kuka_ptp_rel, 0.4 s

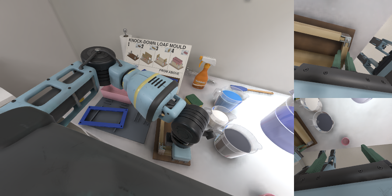R joints 19 122 17 126 129 -87 39, 298 -354 312, 0 0 -100, 0 -100 0, 110. L joints 107 8 -100 118 87 -80 31, 288 -28 74, 1 -1 -100, -98 -18 0, 13. Torso joints 487. Base. Head 20 47. Camera 128 27 511, 64 23 -73, 34 -94 0

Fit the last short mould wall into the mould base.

L: PTP_REL {A1 -0.29, A2 0.09, A3 -0.19, A4 -0.23, A5 -0.21, A6 0.15, A7 0.09}
L: GRIP(28.1)
